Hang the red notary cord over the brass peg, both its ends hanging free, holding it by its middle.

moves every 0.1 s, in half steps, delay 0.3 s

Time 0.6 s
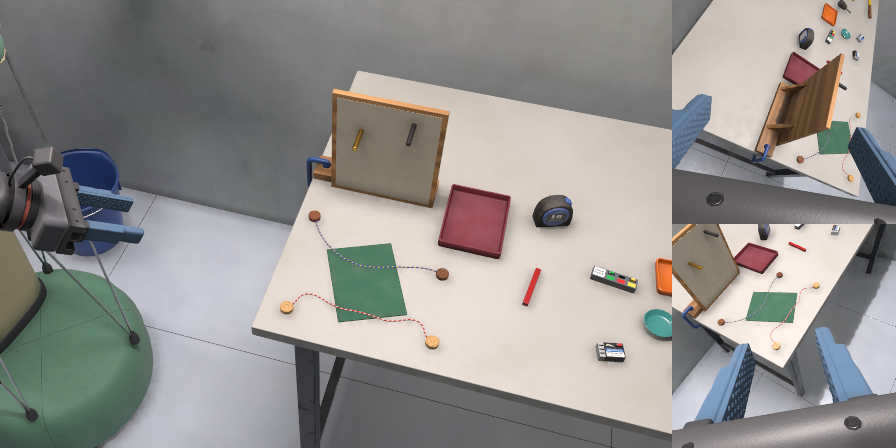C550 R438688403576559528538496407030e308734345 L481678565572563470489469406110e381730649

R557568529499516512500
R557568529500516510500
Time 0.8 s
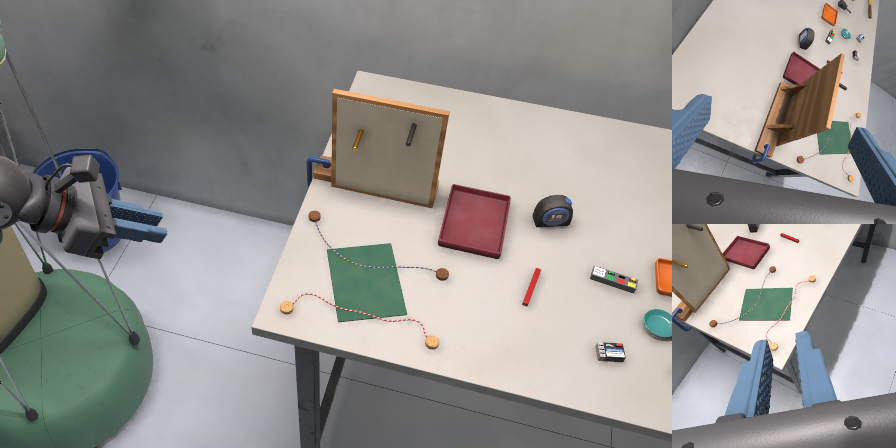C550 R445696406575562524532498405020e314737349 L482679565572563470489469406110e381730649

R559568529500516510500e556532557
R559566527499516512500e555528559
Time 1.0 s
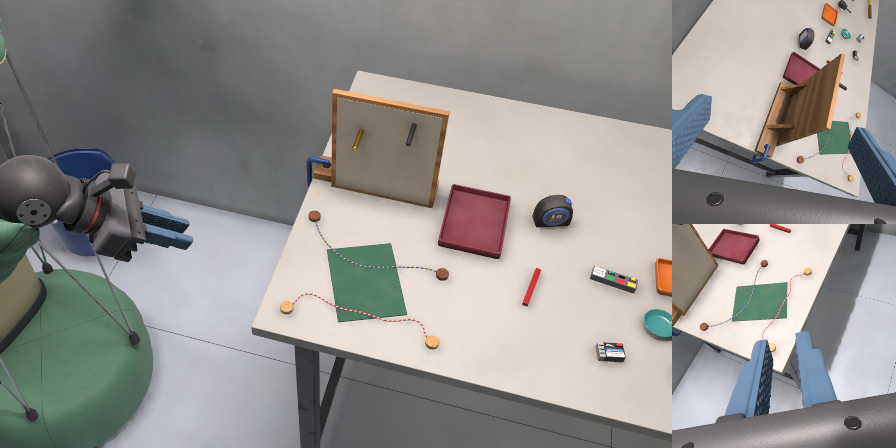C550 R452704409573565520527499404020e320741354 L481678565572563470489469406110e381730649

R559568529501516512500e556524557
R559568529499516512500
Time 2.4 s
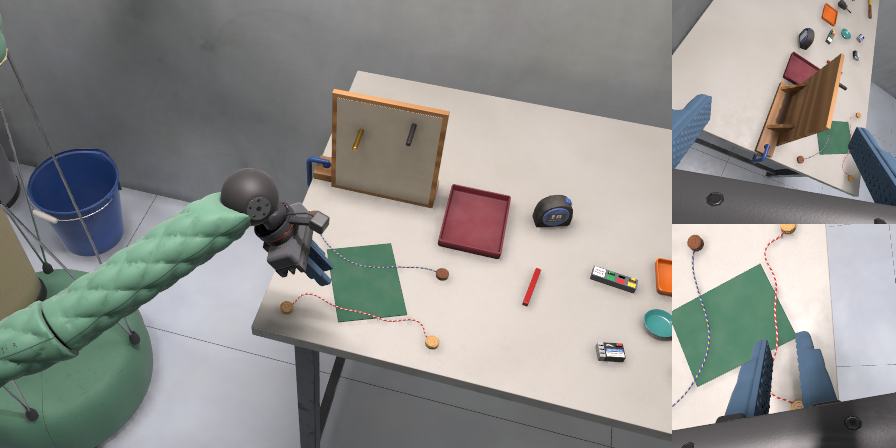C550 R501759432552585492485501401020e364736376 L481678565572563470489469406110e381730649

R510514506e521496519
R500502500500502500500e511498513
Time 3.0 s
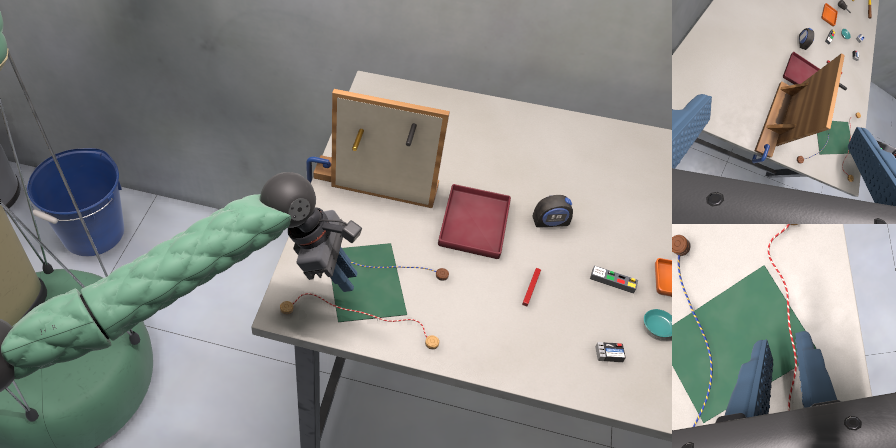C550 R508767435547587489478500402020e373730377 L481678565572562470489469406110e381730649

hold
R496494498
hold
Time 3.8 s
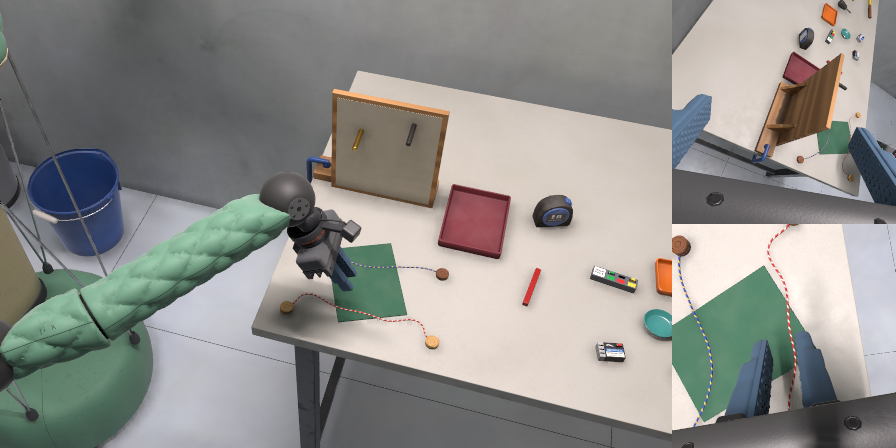C550 R508766435547587489478500402020e373730377 L481678565572562470489469406110e381730649

R508540498509502530500
R508542496509502532500
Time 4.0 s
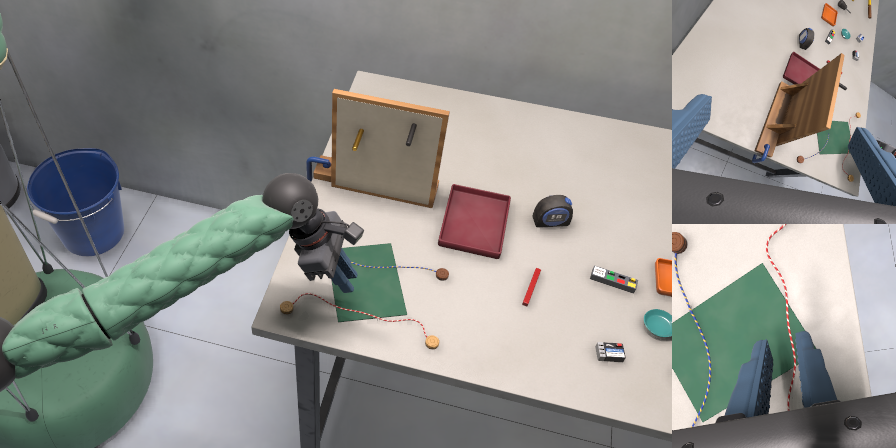C550 R508768435543590490478500402020e374729378 L481678565572562470489469406110e381730649

R506542496506502534500
R506540496507502532500
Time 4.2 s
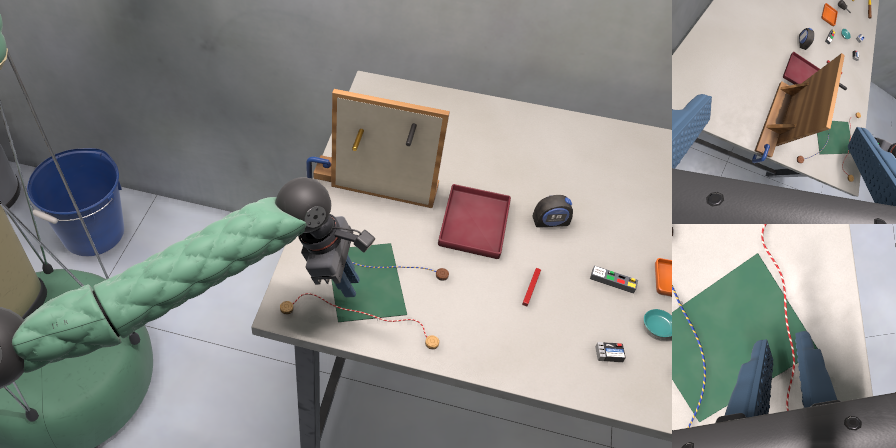C550 R509773435532594493477500403020e378728382 L481678565572563470489469406110e381730649

R506540498509500530500
R504532498505500522500
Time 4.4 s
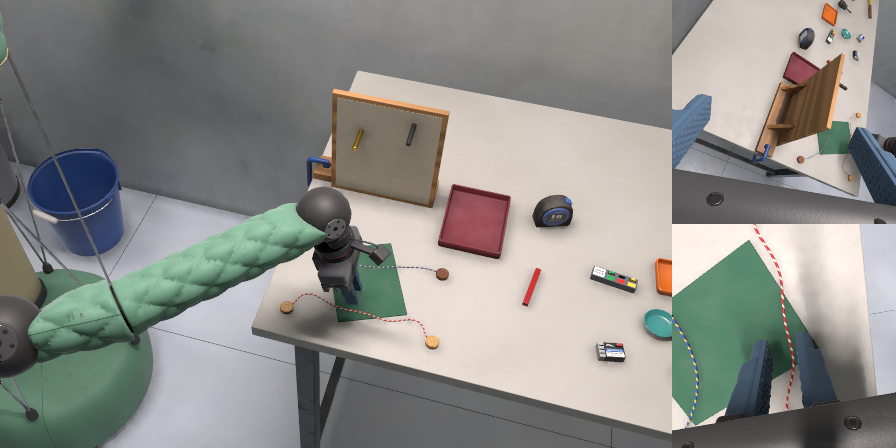C550 R511778434520598495477500403020e383726386 L481679565572563470489469406110e381730649

R500524498501500512500
R496520498
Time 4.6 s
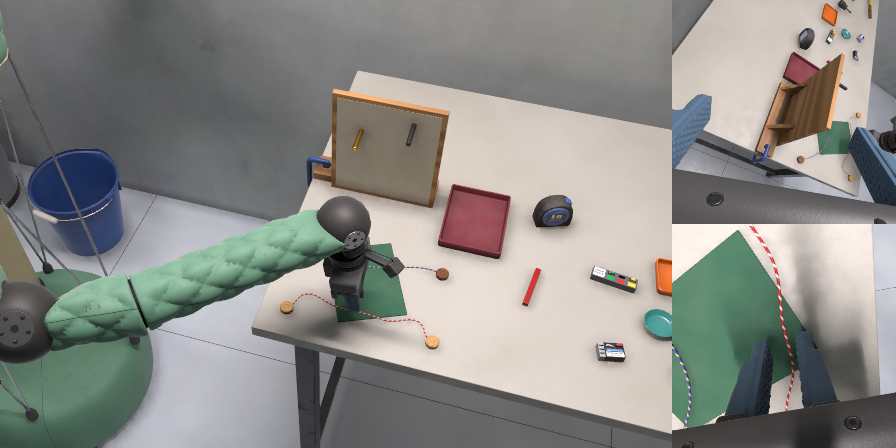C550 R512783434508600499477501403020e388724391 L481678565572563470489469406110e381730649

R498514500500502500500
R498508500
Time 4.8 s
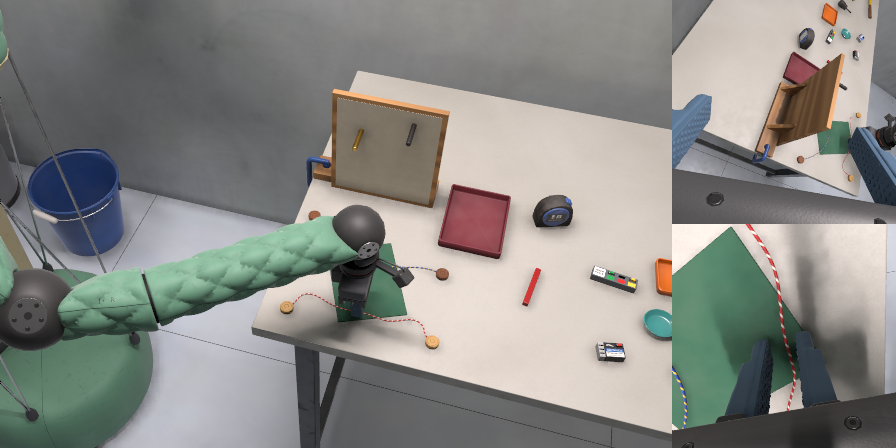C550 R512787434502600500477500403020e390723394 L481679565572563470489469406110e381730649

R498502500500500500500
hold
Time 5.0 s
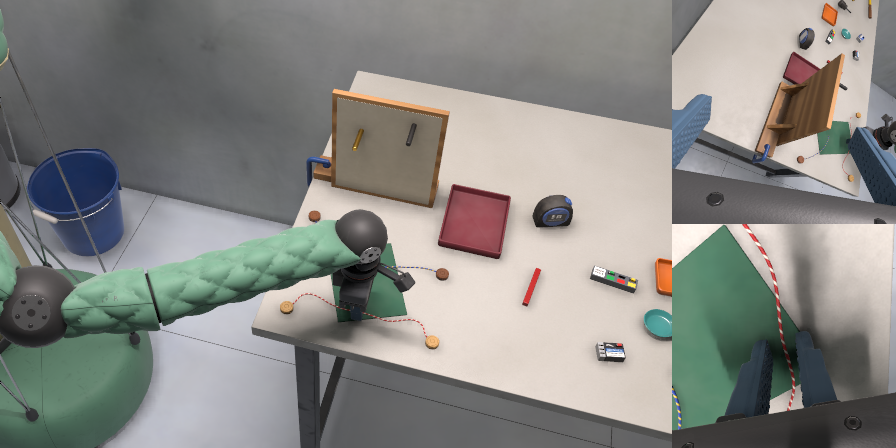C550 R512789434502600500476500403020e390723394 L481678565572562470489469406110e381730649

hold
R498502500500500500480
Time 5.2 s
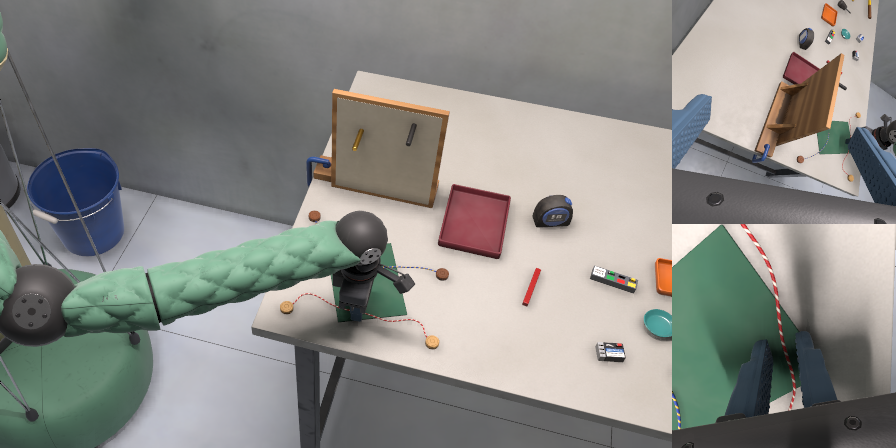C550 R512789434502600500476500403020e391723395 L481678565572562470489469406110e381730649

hold
hold
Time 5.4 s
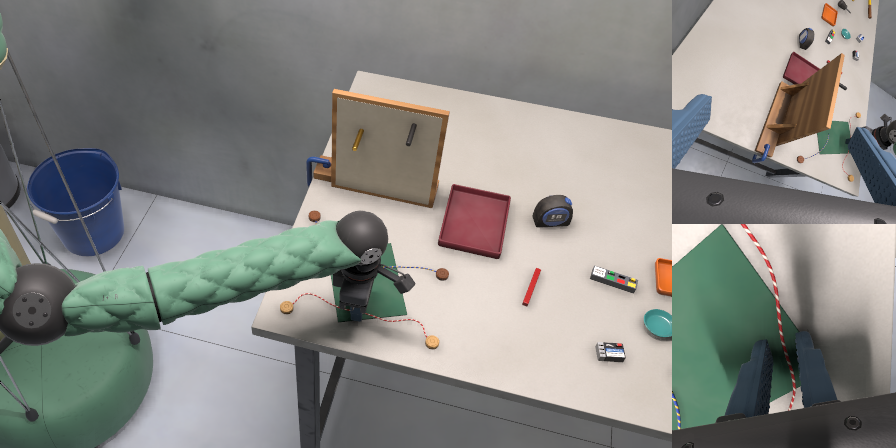C550 R512789434501600500476500403020e391723395 L481678565572562470489469406110e381730649

R498502498500500498500
R496500498
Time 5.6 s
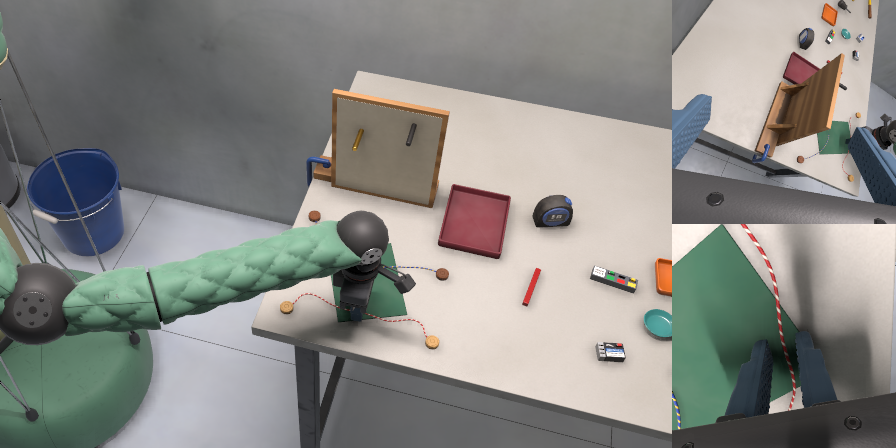C550 R512789434501600500476500403010e391723395 L481678565572562470489469406110e381730649

R496492498
R496480498502500498500
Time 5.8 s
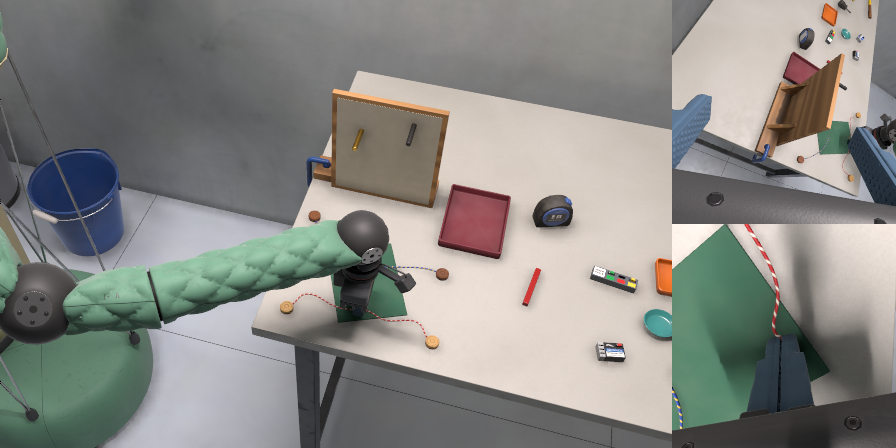C550 R512789434501600500476500403000e391723395 L481678565572562470489469406110e381730649

R498456500504502494500
R498438500506502490500e495498488
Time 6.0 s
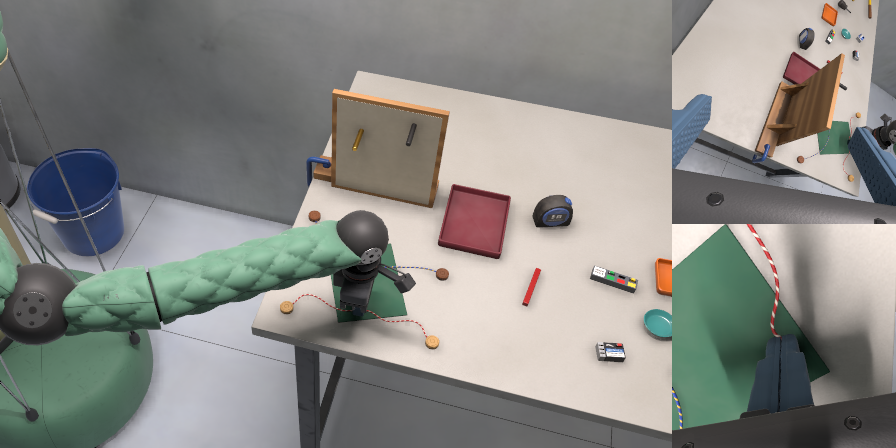C550 R512788434501600500476500403000e391723394 L481679565572563470489469406110e381730649

R496422498509502486500e491500482
R496416498509502484500
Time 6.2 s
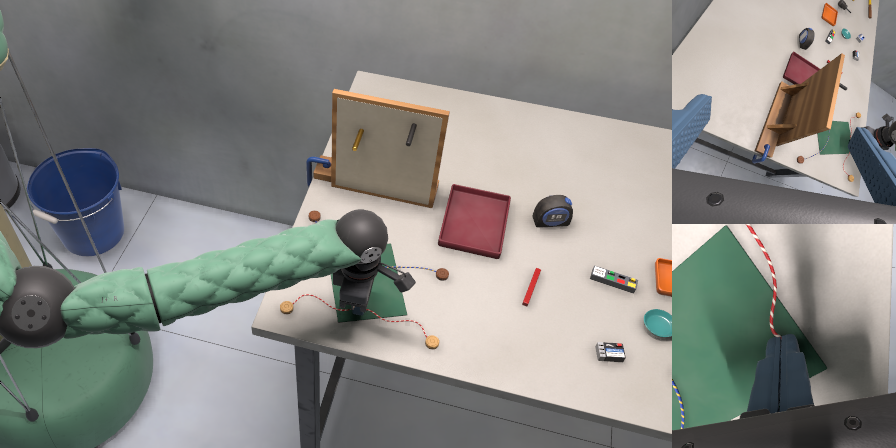C550 R512785434503600501476502403000e390723392 L482679565572563470488469406110e381730649

R498410500511504484500
R498418500511504486500
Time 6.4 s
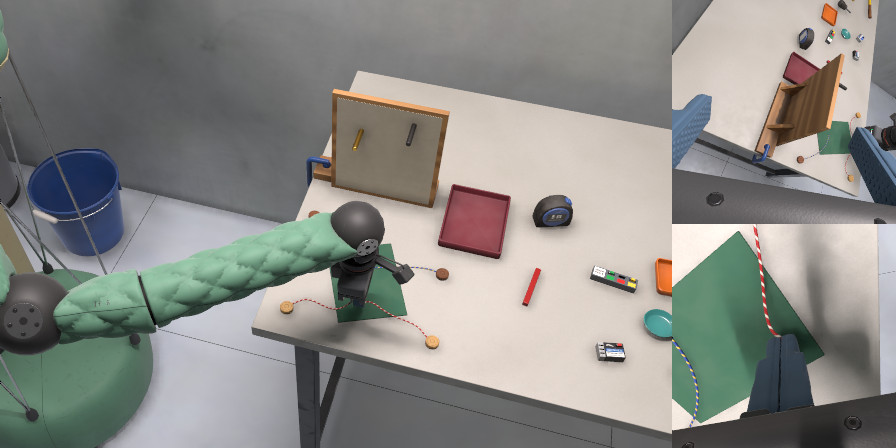C550 R512777434508600504475506403000e387724389 L481678565572562470488469406110e381730649

R498424500509502488500
R498440498506502490500
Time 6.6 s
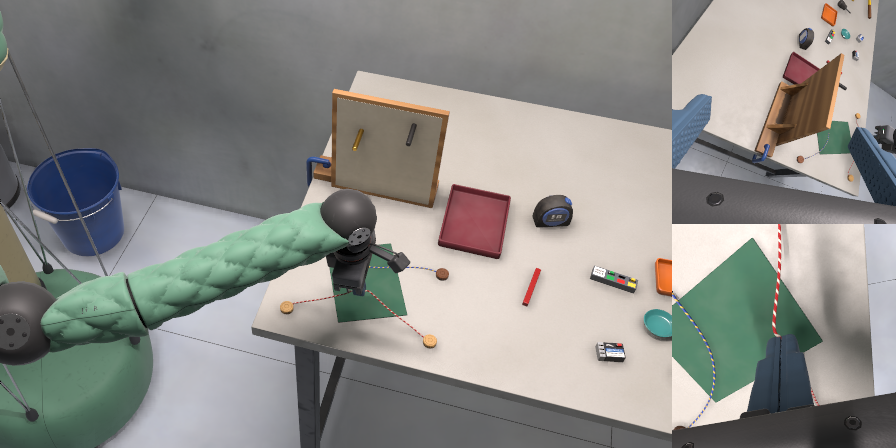C550 R512767434514599507474511404000e385723385 L481678565572562470488469406110e380730649

R498458498506502492500
R498472500
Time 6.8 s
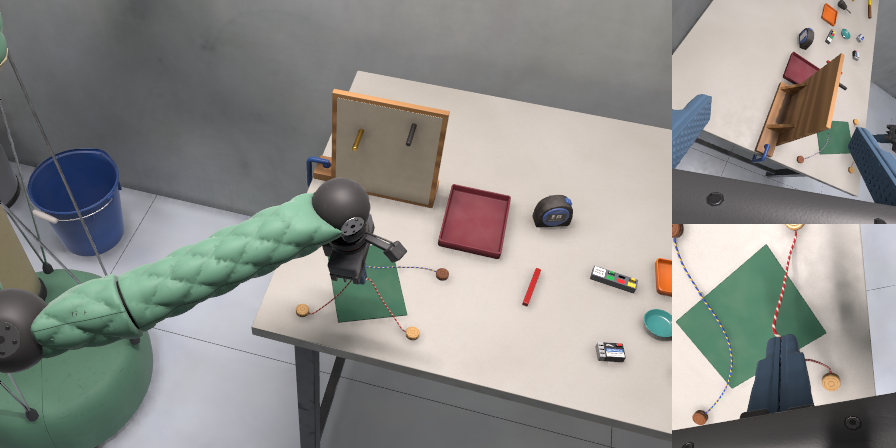C550 R512759434519598510474515405000e384722382 L481678565572562470489469406110e381730649

R496478500502500498500
R498478500502500496500
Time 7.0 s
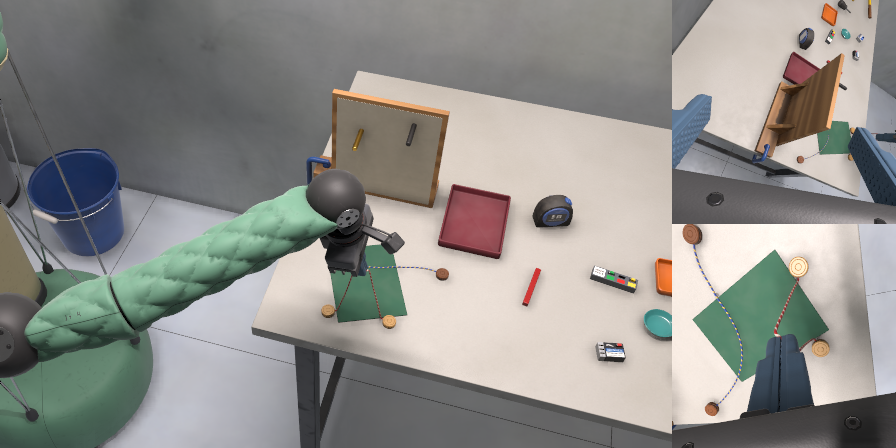C550 R512754434522597512474518405000e383722381 L481678565572562470488469406110e381730649

R498480498502500496500e504502508
R496478498502502498500
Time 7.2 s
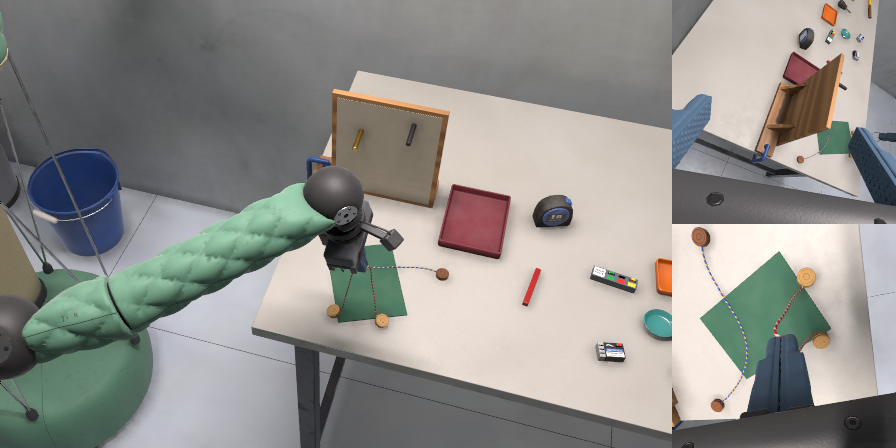C550 R512752434523596513474519405000e383722380 L481678565572562470488469406110e381730649

R496478500502502498500
R498478500502500496500
